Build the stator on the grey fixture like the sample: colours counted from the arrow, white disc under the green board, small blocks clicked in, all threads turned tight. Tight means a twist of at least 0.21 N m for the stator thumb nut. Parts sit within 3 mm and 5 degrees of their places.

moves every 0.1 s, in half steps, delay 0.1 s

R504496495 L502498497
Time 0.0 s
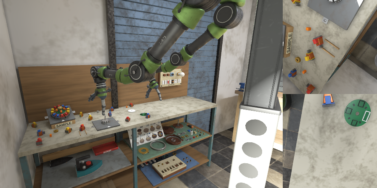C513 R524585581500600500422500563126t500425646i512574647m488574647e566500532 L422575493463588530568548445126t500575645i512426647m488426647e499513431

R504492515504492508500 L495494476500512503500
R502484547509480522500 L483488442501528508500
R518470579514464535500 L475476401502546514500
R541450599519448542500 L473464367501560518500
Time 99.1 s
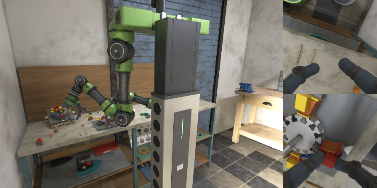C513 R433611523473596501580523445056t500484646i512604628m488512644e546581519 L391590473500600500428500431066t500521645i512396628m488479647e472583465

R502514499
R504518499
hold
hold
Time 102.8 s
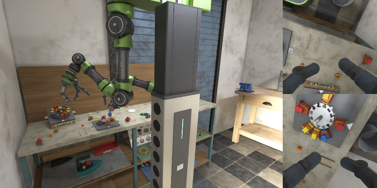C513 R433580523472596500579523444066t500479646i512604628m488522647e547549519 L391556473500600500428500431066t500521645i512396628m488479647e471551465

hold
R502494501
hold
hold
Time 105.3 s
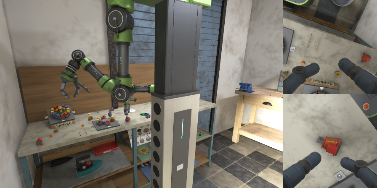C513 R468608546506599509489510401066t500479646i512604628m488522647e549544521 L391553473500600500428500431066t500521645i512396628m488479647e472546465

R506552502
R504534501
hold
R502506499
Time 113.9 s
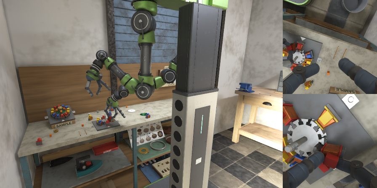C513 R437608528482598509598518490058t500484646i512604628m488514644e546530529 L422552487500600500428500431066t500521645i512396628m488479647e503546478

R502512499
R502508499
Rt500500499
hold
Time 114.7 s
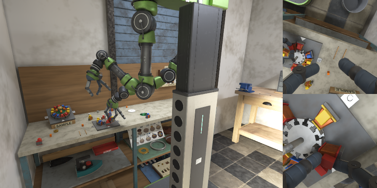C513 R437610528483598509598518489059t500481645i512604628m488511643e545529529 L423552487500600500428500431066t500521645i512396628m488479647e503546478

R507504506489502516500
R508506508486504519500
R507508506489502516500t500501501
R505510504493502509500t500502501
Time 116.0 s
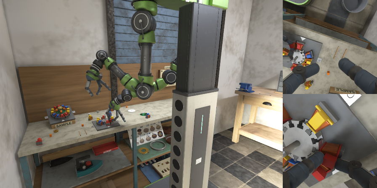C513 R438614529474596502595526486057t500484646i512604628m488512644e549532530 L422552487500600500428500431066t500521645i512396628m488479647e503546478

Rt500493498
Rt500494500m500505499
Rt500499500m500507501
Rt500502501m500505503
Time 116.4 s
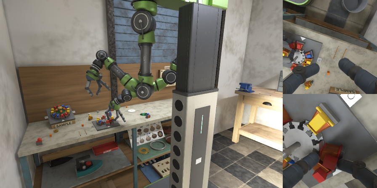C513 R437614529474596502595526486067t500476645i512604628m488517643e549532530 L422553487500600500428500431066t500521645i512396628m488479647e503546478

Rt500504500m500501502
Rm500499502
Rm500499502
hold
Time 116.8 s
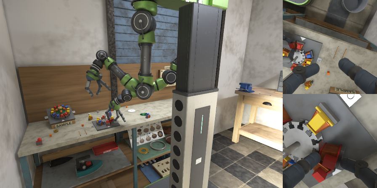C513 R438614529474596502596526486066t500479646i512604628m488521646e549532530 L422552487500600500428500431066t500521645i512396628m488479647e503546478

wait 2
R504462499500502500500
R508424502500506500500
R532390511500516500500
R562380522501526498500 L503500505502498501500
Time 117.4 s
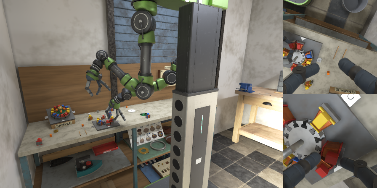C513 R438610529474596502595526485066t500479646i512604628m488521647e551533530 L422553487500600500428500431066t500521645i512396628m488479647e503546478

R602396535499536496500 L500510529511492505500
R630420547499544496500 L497524562523486508500
R648446556497550495500 L496536596536476512500
R655458560497554495500 L496542624546470513500
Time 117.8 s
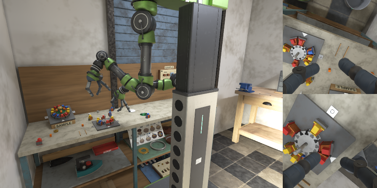C513 R451592534476597506592525469066t500479646i512604628m488521647e567540531 L422554491498600505430502428066t500521645i512396628m488479647e503546478

R657464561498558493500 L500542639554462513500
R657466561498562493500 L507542645557458510500
R657466561498566493500 L515542647559454504500
R657466563497568495500 L525542646561452498500
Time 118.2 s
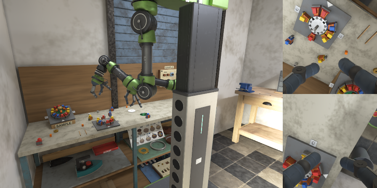C513 R476586544481598511578521441066t500479646i512604628m488521647e586545533 L421561513488595530445519419066t500521645i512396628m488479647e506546477

R659466563497570495500 L536542645560446492500
R659466561495572495500 L547542644562440486500
R659466561495574495500 L556540642562432480500
R657466561493576494500 L565538639561426474500
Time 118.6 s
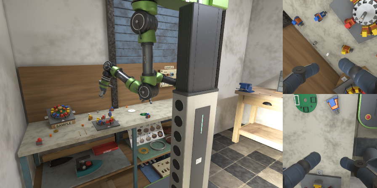C513 R501580554488598514551518416066t500479646i512604628m488521647e602546533 L425568538477581554470547417066t500521645i512396628m488479647e508545474

R657468561493576494500 L577536634558420464500
R657466563493578496500 L585536628556416457500
R657468563495578496500 L597540614550412450500
R657466563494578498500 L608548597541410441500
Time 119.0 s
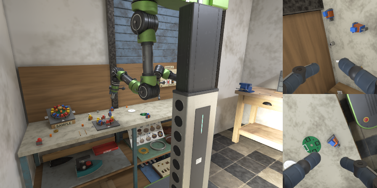C513 R527575565496599512512513402066t500479646i512604628m488521647e614544532 L436574561462565565514574434066t500521645i512396628m488479647e508545472

R657468561494576498500 L621556578530410436500
R657466561494576498500 L632562562521412433500
R659468561494574498500 L641558546511416432500
R659468561494572500500 L649550531502420432500
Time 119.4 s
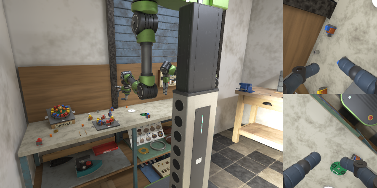C513 R552569575501600509470508405066t500479646i512604628m488521647e623542524 L454583576452568556564571470066t500521645i512396628m488479647e505545472

R659468561496570501500 L652540514494428434500
R657466561496568501500 L654536498484436437500
R658466559498564501500 L653534481476444439500
R659466561498562501500 L647534466468446443500
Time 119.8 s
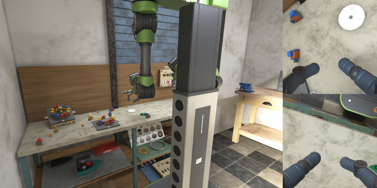C513 R578564585502600504435504424066t500479646i512604628m488521647e619540510 L478591579460585535591542504066t500521645i512396628m488479647e503546475

R659468561498558501500 L638542454463446448500
R661468562498556501500 L623552445457444453500
R661468562498550499500 L592562453460446464500
R658468559498544499500 L559566467467450476500
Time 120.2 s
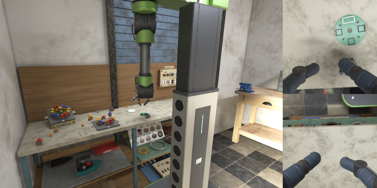C513 R603559595500600501414500449066t500479646i512604628m488521647e602543511 L502598572481598507595517528066t500521645i512396628m488479647e502546477

R639470552500536500500 L532548482479464488500
R615474543500528500500 L515526492
R576482525
R540490511
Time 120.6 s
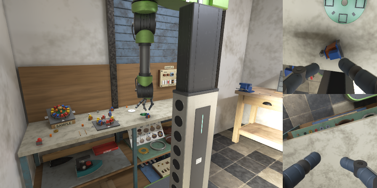C513 R626554604499600500405499469066t500479646i512604628m488521647e597546528 L509607568491599489588513546066t500521645i512396628m488479647e502546479

R516496502 L499500496
R504498499501502498500
hold
hold
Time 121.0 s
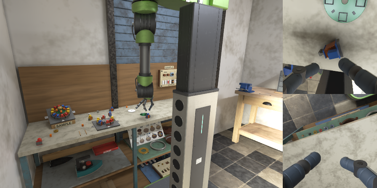C513 R631553606499600500404499473066t500479646i512604628m488521647e598546532 L510607567492599488587513547066t500521645i512396628m488479647e502546479

hold
hold
R497500497 L499498496
hold
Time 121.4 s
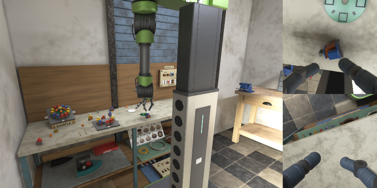C513 R631553606499600500404499473066t500479646i512604628m488521647e598546532 L510607567492599488587513547066t500521645i512396628m488479647e502546479

hold
L499500498
hold
hold
L501520498500502500500
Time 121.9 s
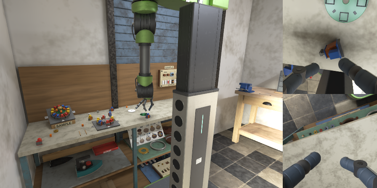C513 R631553606499600500404499473066t500479646i512604628m488521647e598546532 L509607567492599488587513547066t500521645i512396628m488479647e502546479

L501540498500506500500
L502552499500508500500
L502548499
L501534498
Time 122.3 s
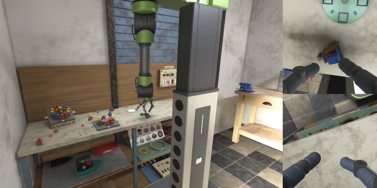C513 R631553606499600500404499473066t500479646i512604628m488521647e598546532 L510612567491599488588513545066t500521645i512396628m488479647e502546480

hold
hold
hold
hold
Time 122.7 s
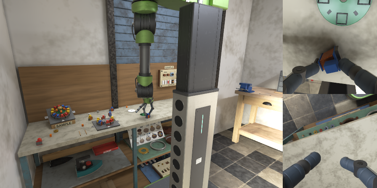C513 R631553606499600500404499473066t500479646i512604628m488521647e598546532 L510617567491599488589513544066t500521645i512396628m488479647e502546481

Lt500495500m500509498
Lm500512496
Lm500512496
Lt500497500m500511495
Lt500497500m500511495
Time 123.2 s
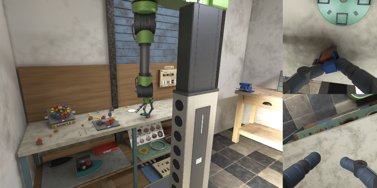C513 R631553606499600500404499473066t500479646i512604628m488521647e598546532 L510617567491599488589513544058t500517646i512396628m488487645e502546481

Lt500495499m500511495
Lt500493498m500511495
Lt500490497m500511495
Lt500488496
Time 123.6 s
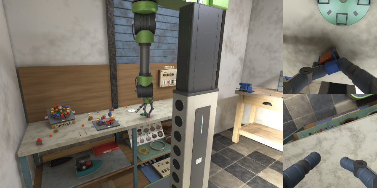C513 R631553606499600500404499473066t500479646i512604628m488521647e598546532 L510617567491599489589513544058t500518647i512396628m488490643e502546481

Lt500487494
hold
hold
hold
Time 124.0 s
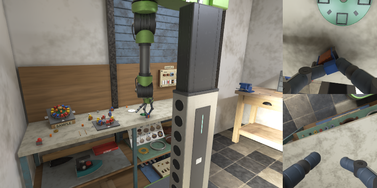C513 R631553606499600500404499473066t500479646i512604628m488521647e598546532 L510617567491599488589513544056t500516645i512396628m488489643e502546481

L497466503504512499500
L490436512510524503500
L471414537524536511500
L447410562535542522500
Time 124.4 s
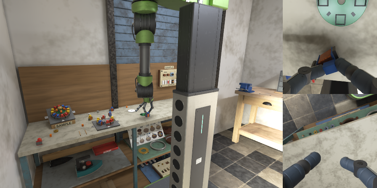C513 R631553606499600500404499473066t500479646i512604628m488521647e598546532 L509613568490599491591512539056t500515645i512396628m488488644e502546480

L425414583543544531500
L412418590544544537500
L400422588541542545500
L391428577538542550500
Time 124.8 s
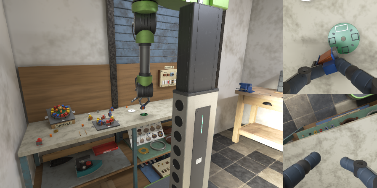C513 R631553606499600500404499473066t500479646i512604628m488521647e598546532 L498599581477596516596520520056t500515645i512396628m488488644e502546482

L376440557530548556500
L362454532520554562500
L352472500506562566500
L350490472495568569500
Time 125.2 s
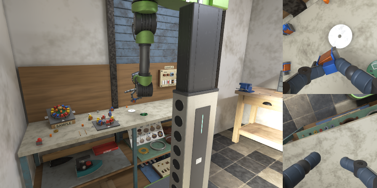C513 R631553606499600500404499473066t500479646i512604628m488521647e598546532 L478588592458581542589546501056t500515645i512396628m488488644e501546484

L351500448482574570500
L355502432471578567500
L361502417460580561500
L366500406451582557500
